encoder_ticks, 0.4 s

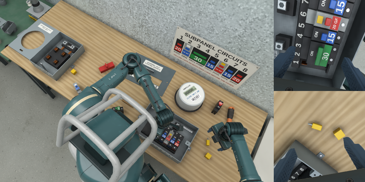R joints 112 49 -119 103 -78 75 68, 462 -241 958, 0 1 -100, -32 -95 -1, 87. L joints 86 12 -93 117 85 -88 31, 297 -20 927, 0 -1 -100, -96 -27 0, 87. Torso joints 391. Base. Camera 26 -137 1977, 28 31 -91, 76 -65 1
3318,2601,698,3216,1158,2903,2818,87,3027,2189,993,3384,3013,1044,2400,87,391,0,0,2048

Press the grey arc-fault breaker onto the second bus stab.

3318,2601,698,3216,1158,2903,2818,87,3053,2188,1028,3387,3056,1018,2401,87,391,0,0,2048
